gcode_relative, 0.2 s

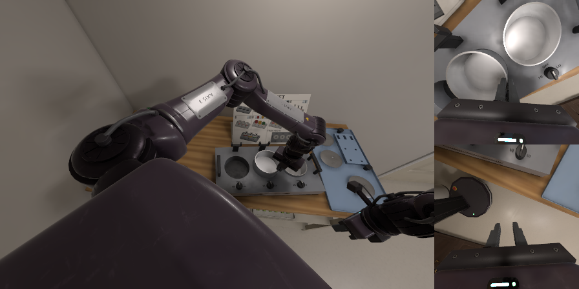R 437 -191 216, 0 0 -100, 92 -39 0, 26. L 529 65 130, 1 1 -100, 11 -99 -1, 3. Base. Head 47 55. Camera 107 51 762, 39 42 -82, 73 -69 0

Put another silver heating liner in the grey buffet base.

T2 G91 G1 X0.7 Y-0.3 Z-1.5 A0.0 B0.0 C0.0 S0.0
